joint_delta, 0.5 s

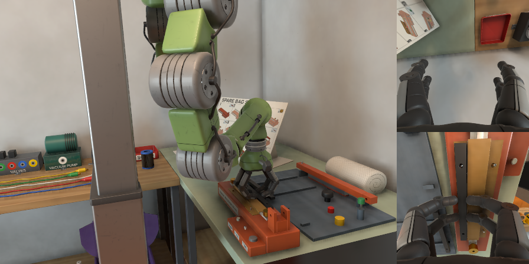R joints -46 -28 37 95 134 129 0, 282 10 54, 0 1 -100, -100 2 0, 13, tips 19 -16 130, 18 14 129, -18 14 130, -18 -15 131. L joints 80 23 61 37 129 136 42, 184 770 329, 5 25 -97, -99 12 -2, 126, tips 18 74 147, 18 -74 147, -18 -74 147, -18 74 147. Torso joints 813. Base. Camera -116 -852 472, 25 94 -22, 96 -27 -6

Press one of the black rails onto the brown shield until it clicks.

R500500499500501498501509t500497500i500505501m500505501r500498500 B500500500
